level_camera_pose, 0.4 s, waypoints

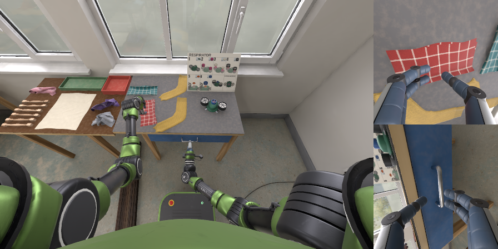R 23 885 391, 3 50 86, -1 87 -50, 33, tips 0 -26 145, 12 25 146, -12 24 146. L -311 761 617, 0 96 28, 1 -28 96, 22, tips 0 20 145, 12 -19 147, -12 -19 147. Base. Head 0 57. Camera 1599, 0 84 54, 100 0 0
R506721348503550586499587450033t500500500i500500500m500500500 L422690404500596528501472596022t500500500i500500500m500500500 B500500500 E500500

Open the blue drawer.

R506726348502547588499588453032 Lt500501500
